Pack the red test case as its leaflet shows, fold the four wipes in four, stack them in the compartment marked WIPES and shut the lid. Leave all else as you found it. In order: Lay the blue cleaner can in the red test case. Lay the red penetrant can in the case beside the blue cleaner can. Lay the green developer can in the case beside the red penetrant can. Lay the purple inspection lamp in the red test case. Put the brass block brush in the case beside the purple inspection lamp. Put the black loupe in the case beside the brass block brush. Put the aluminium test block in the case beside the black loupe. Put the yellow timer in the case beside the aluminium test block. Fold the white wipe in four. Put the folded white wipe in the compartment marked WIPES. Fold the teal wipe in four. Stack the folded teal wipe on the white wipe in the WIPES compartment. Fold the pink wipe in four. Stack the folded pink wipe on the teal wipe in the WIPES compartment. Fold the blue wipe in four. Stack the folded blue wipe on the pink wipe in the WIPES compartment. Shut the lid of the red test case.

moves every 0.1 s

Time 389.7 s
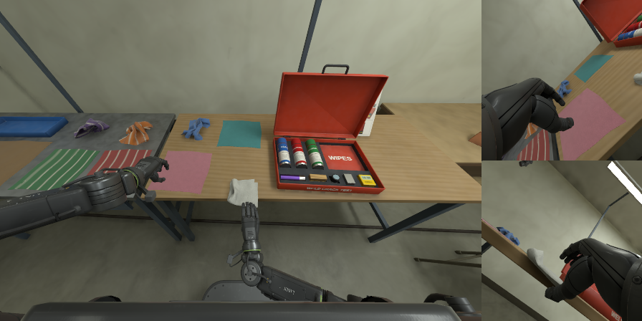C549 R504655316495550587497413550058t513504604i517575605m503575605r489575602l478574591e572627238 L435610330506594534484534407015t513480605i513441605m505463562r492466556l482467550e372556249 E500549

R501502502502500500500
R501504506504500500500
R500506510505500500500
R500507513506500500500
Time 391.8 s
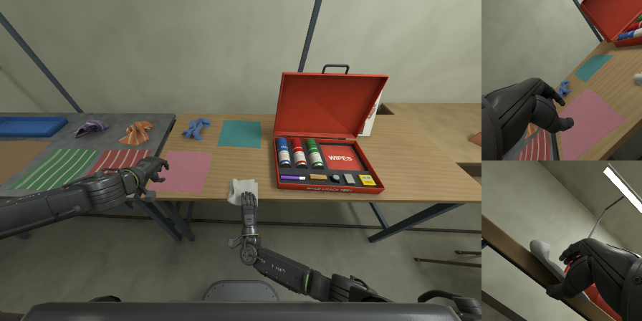C549 R503658330495542590497409542050t513508604i517570605m503571605r489572602l477570592e566627248 L435610330506594534484534407015t513480605i513441605m505463562r492466556l482467550e372556249 E500549

Rt500505500i501495500m500495500r500495500l500494500
Rt500504500i500495500m500495500r500495500l500495500
Rt500504500i500495500m500495500r500495500l500495500
Rt500504500m500495500r500495500l500495500
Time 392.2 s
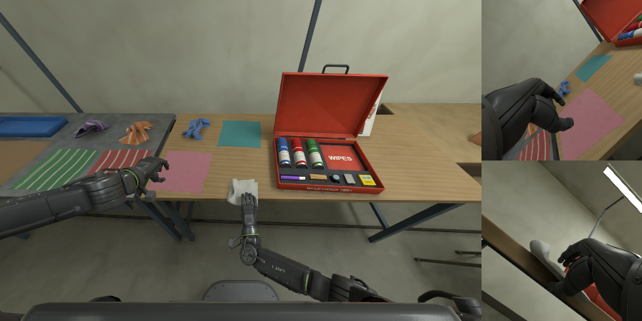C549 R503658330495542590497409542038t513513604i518564605m503565605r489566602l477564592e566627248 L435610330506594534484534407015t513480605i513441605m505463562r492466556l482467550e372556249 E500549

Rt500504500i500496500m500495500r500495500l500495500
Rt500504500i500496500m500495500r500495500l500495500
Rt500504500i500496500m500495500r500494500l500495500
Rt500504500i500496500m500495500r500494500l500495500
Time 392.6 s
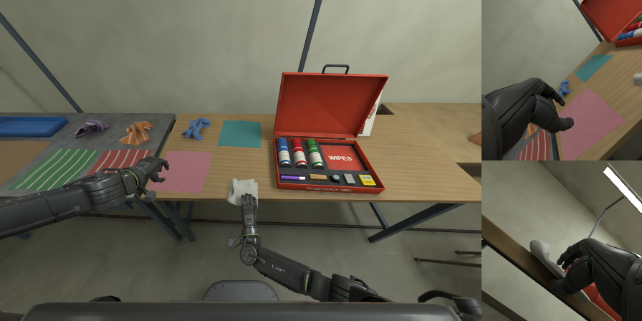C549 R503658330495542590497409542027t513518604i518558605m503558605r489559602l476557592e566627248 L435610330506594534484534407015t513480605i513441605m505463562r492466556l482467550e372556249 E500549

Rt500504500i500496500m500495500r500494500l500495500
Rt500504500i500496500m500495500r500494500l500495500
Rt500504500i500496500m500495500r500494500l501495500
Rt500504500i500496500m500495500r500494500l501495500
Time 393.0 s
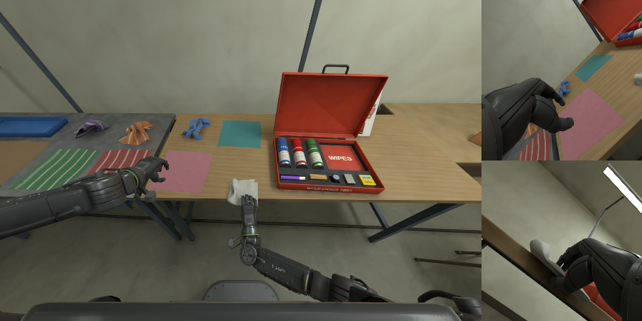C549 R503658330495542590497409542017t513523604i518553605m503552605r489551602l477550592e566627248 L435610330506594534484534407015t513480605i513441605m505463562r492466556l482467550e372556249 E500549

Rt500504500i500496500m500495500r500494500l500495500
Rt500504500i500496500m500495500r500494500l500495500
Rt500504500i500496500m500495500r500494500l500495500
Rt500504500i500496500m500495500r500494499l500495500
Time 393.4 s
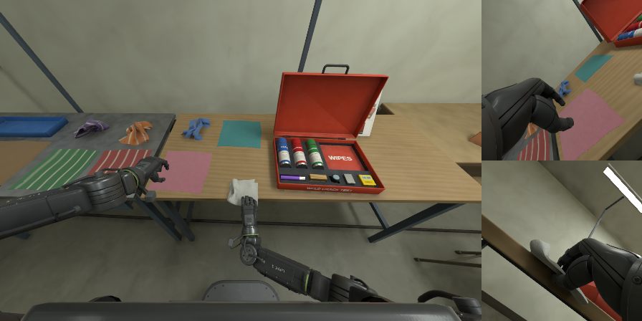C549 R503658330495542590497409542007t513528604i518548605m503546605r489544603l477544592e566627248 L435610330506594534484534407015t513480605i513441605m505463562r492466556l482467550e372556249 E500549

Rt499505500i500496500m500495500r500494499l500496500
Rt499505500i500495500m500494499
Rt500506500i500495500m500493499
Rt500508499i500494499m500497498r501498499
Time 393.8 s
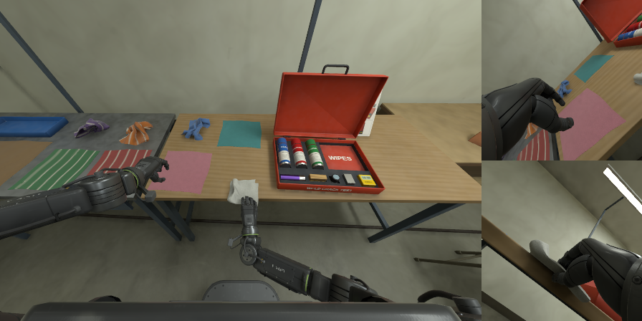C549 R503658330495542591497409542003t512529605i518545606m503544607r488541603l476540592e566627248 L435610330506594534484534407015t513480605i513441605m505463562r492466556l482467550e372556249 E500549

Rt500504499i500493498
Rt501510497i499495498m501494497r501497499
Rt501514495i499493497m501492497r501496498
Rt501518494i498491497m501492497
Rr501496498
hold
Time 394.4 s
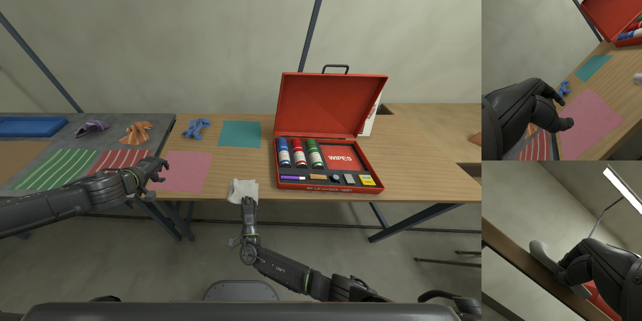C549 R503657330495542591497409542001t512530606i518544606m503543607r489541603l477540592e566627248 L435610330506594534484534407015t513480605i513441605m505463562r492466556l482467550e372556249 E500549

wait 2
R501500500
R501497500
R502493500
R502489500
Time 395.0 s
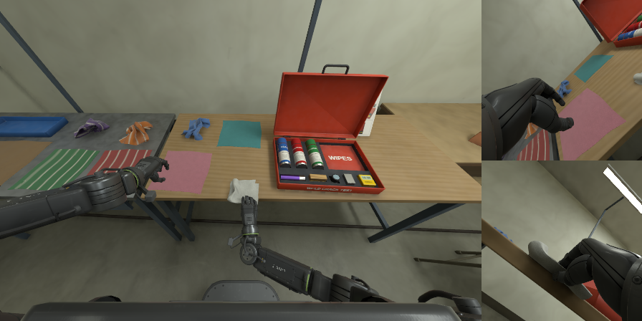C549 R503657330495542590497409542000t512531605i517544606m503543607r489540603l477540592e566627248 L435610330506594534484534407015t513480605i513441605m505463562r492466556l482467550e372556249 E500549

R503485501498500501500
R504481503497500500500
R506477506494501500500
R509473508492502500500
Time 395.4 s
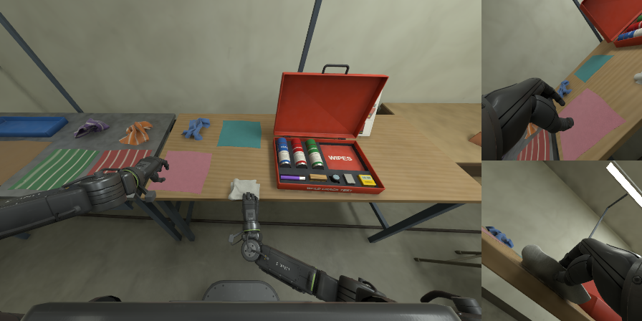C549 R505650332495547588497412546000t512531605i517544606m503542607r489539602l477540592e569626247 L435610330506594534484534407015t513480605i513441605m505463562r492466556l482467550e372556249 E500549

R510471510490503500500
R511470511490503500500
R511470512490503500500
R512471512490503500500
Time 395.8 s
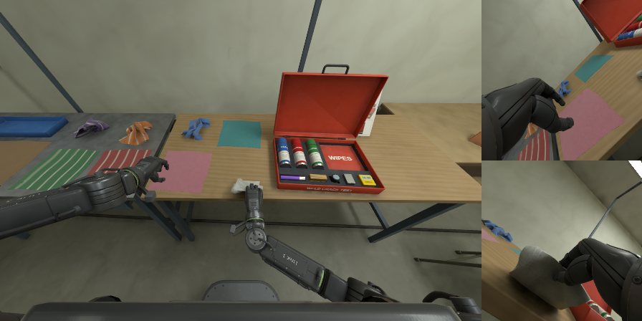C549 R508641335498557582499418557000t512531605i517544606m503542607r489539602l477540592e572626245 L435610330506594534484534407015t513480605i513441605m505463562r492466556l482467550e372556249 E500549

R513471512490503500500
R516472512490504500500
R519472512491504500500
R523473513492505500500
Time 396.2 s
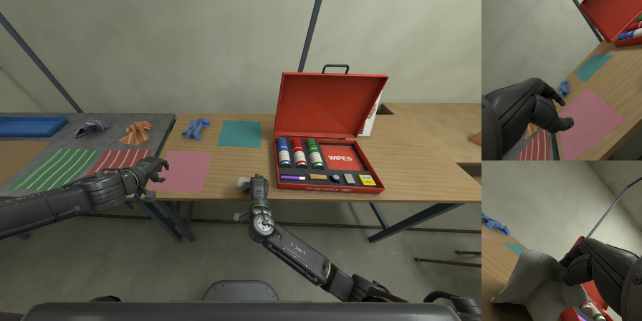C549 R513633339502566575501425566000t512531605i517544606m503542607r489539602l477540592e574625246 L435610330506594534484534407015t513480605i513441605m505463562r492466556l482467550e372556249 E500549

R526473513492506501500e509495514
R528473514492507501500
R528474514492507501500
R527475513493506500500
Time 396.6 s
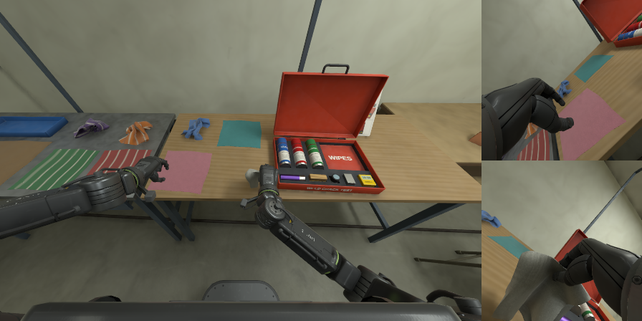C549 R522624344506573568507431572000t512531605i517544606m503542607r489539602l477540592e577623251 L435610330506594534484534407015t513480605i513441605m505463562r492466556l482467550e372556248 E500549

R524478511494505500500
R520482509495505500500
R513489505
R507494502498502500500
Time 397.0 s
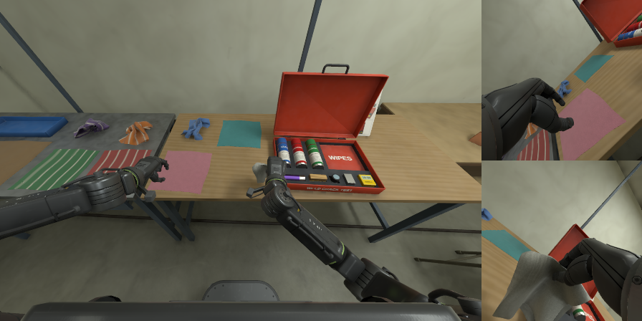C549 R528619347509576564511435576000t512531605i517544606m503542607r489539602l477540592e578621254 L435610330506594534484534407015t513480605i513441605m505463562r492466556l482467550e372556248 E500549

hold
hold
hold
hold
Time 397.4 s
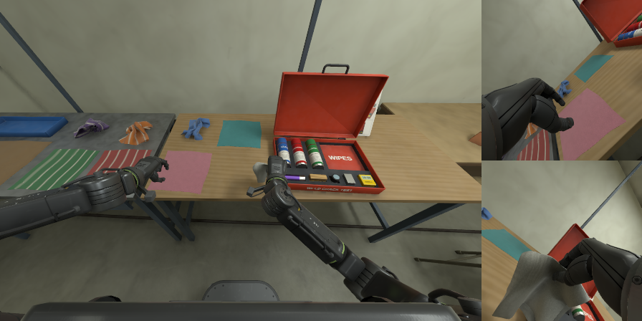C549 R528619347510577563511436576000t512531605i517544606m503542607r489539602l477540592e578621255 L435610330506594534484534407015t513480605i513441605m505463562r492466556l482467550e372556248 E500549

hold
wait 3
R508498498
R517496497
R529494496499499501500e527489494
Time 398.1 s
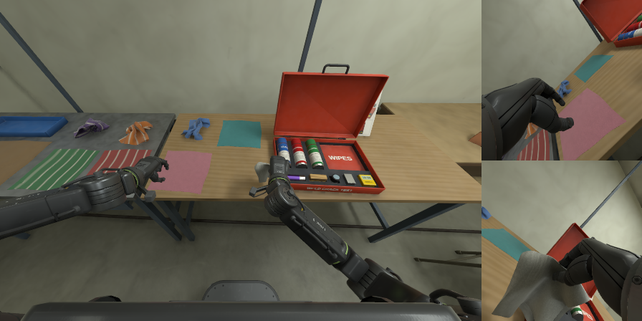C549 R531618346510577563511436576000t512531605i517544606m503542607r489539602l477540592e580621254 L435610330506594534484534407015t513480605i513441605m505463562r492466556l482467550e372556248 E500549

R538493495498499501500e536485492
R544492494
R548491493498499500500
R551491493498499500500
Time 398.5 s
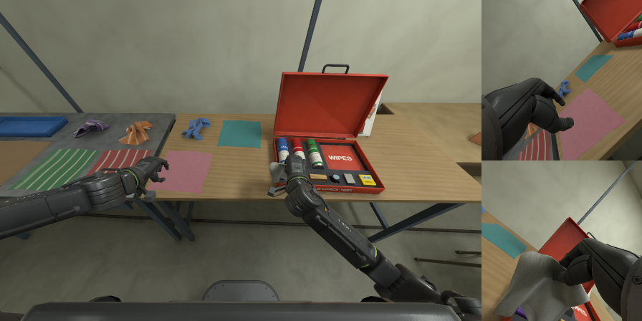C549 R543616345508578562511438577000t512531605i517544606m503542607r489539602l477540592e592616250 L435610330506594534484534407015t513480605i513441605m505463562r492466556l482467550e371556248 E500549

R552490493498499500500
R552490493497499500500e546464482
R552491492e545459481
R552491491497499500500e544454479
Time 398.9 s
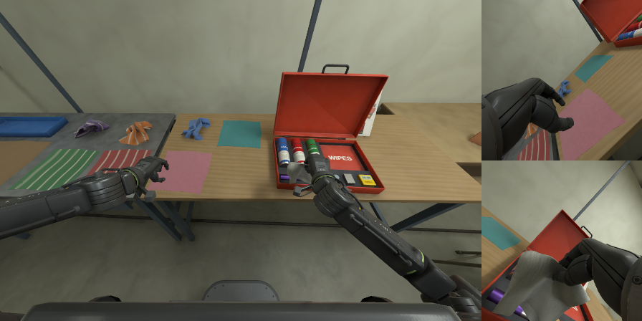C549 R562613343507580560509440579000t512531605i517544606m503542607r489539602l477540592e607605244 L435610330506594534484534407015t513480605i513441605m505463562r492466556l482467550e371556248 E500549

R552493490497499501500e541451477
R551495488497499501500
R550497486497499500500
R549498484496499500500
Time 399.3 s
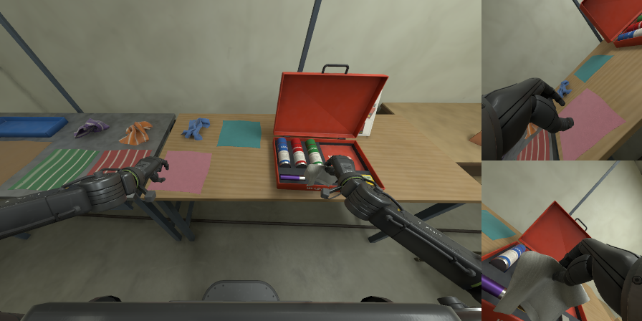C549 R579612339505582557509443582000t512531605i517544606m503542607r489539602l477540592e620588236 L435610330506594534484534407015t513480605i513441605m505463562r492466556l482467550e371556248 E500549

R549499483496499500500
R548500483495498500500
R547501483495498500500
R548501482495498500500
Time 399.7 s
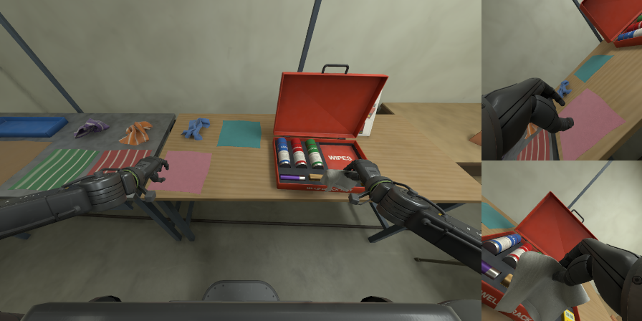C549 R592612334504585553507447585000t512531605i517544606m503542607r489539602l477540592e626571227 L435610330506594534484534407015t513480605i513441605m505463562r492466556l482467550e371556249 E500549

R550500482496499500500e495497464
R549499482496499500500e495496467
R546498484e495496474
R538499486498500499500e496496481
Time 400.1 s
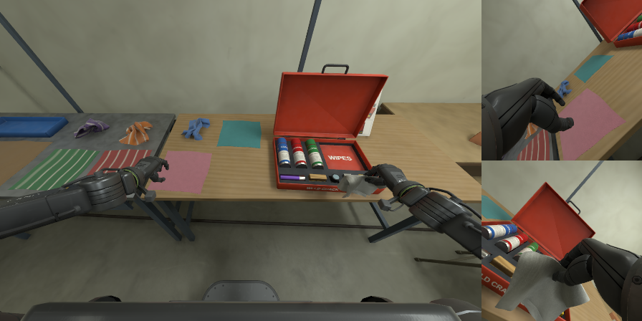C549 R610613328502588548506452587000t512531605i517544606m503542607r489539602l477540592e625570216 L435610330506594534484534407015t513480605i513441605m505463562r492466556l482467550e371556249 E500549

R529499489498500499500e498494488
R518499493e499496493
Re500497497
hold
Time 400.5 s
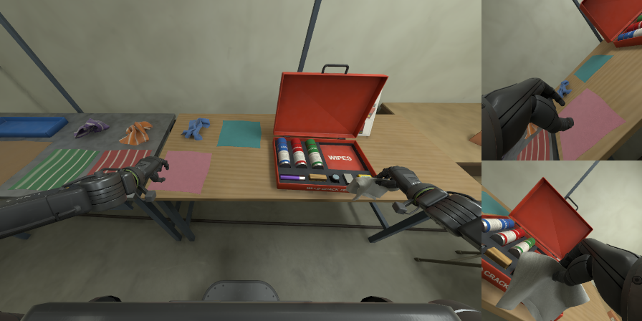C549 R616613326503588547505453588000t512531605i517544606m503542607r489539602l477540592e624568213 L435610330506594534484534407015t513480605i513441605m505463562r492466556l482467550e371556249 E500549

hold
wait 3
R499500499
hold
hold
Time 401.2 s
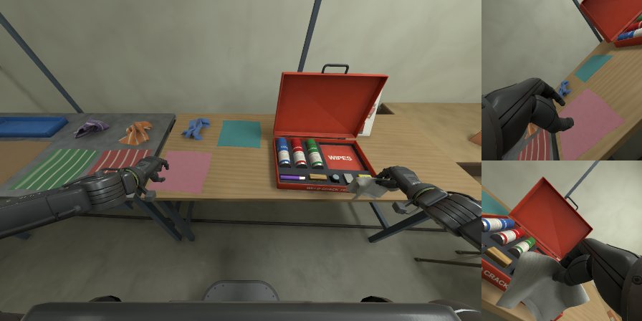C549 R616613326503588547506453588000t512531605i517544606m503542607r489539602l477540592e624568213 L435610330505594534484534407015t513480605i513441605m505463562r492466556l482467550e371556249 E500549

R499499499
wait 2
B503499500
B513496500
B527491499
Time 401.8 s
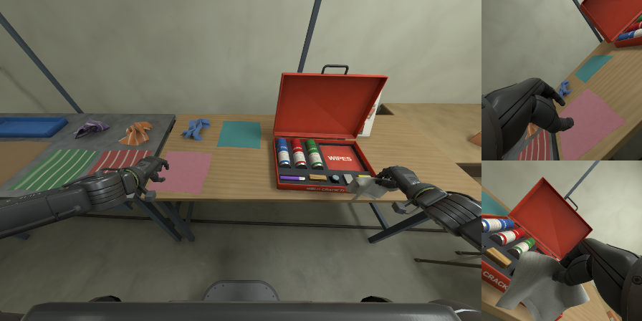C549 R616612327503588547505453588000t512531605i517544606m503542607r489539602l477540592e625568215 L435609331506594534484535408015t513480605i513441605m505463562r492466556l482467550e372556250 E500549

B540487498
R502504506 B548485498
B552484499
B552483499
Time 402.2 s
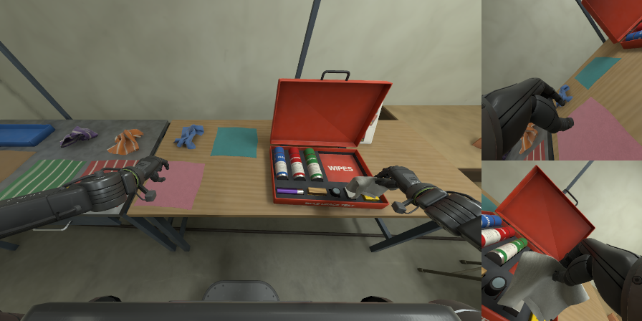C549 R615613326503588547506453588000t512531605i517544606m503542607r489539602l477540592e624568213 L435610330505594534484534407015t513480605i513441605m505463562r492466556l482467550e371556248 E500549

B547484498
B538488498
B527492499
B513496500
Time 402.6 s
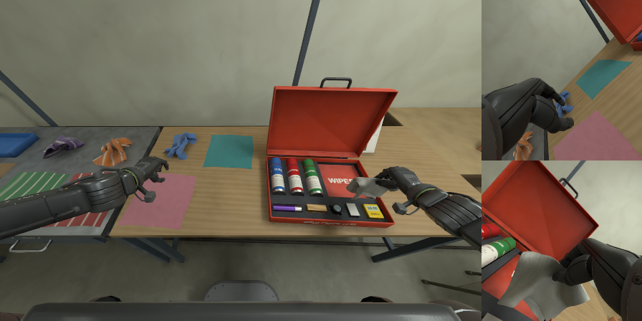C549 R615613325503588547506453588000t512531605i517544606m503542607r489539602l477540592e624568212 L434610329505594534484534407015t513480605i513441605m505463562r492466556l482467550e371556248 E500549

hold
hold
hold
hold
